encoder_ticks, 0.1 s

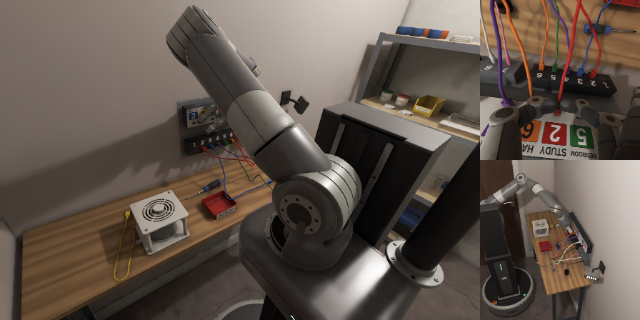R joints 78 57 -63 90 -80 -67 28, -219 -662 1123, -1 -45 -89, 100 7 -5, 1, tips 0 -15 158, 30 126 156, 0 9 160, -30 125 155. Torso joints 919. Base. Camera 359 144 1562, -54 -64 -55, -79 61 7
2931,2700,1333,3071,1142,1289,2367,1,0,-15,158,30,126,156,0,9,160,-30,125,155,919,0,0,2048

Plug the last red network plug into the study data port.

2918,2714,1323,3060,1135,1307,2372,0,0,-12,157,30,126,155,0,6,158,-30,125,156,919,0,0,2048
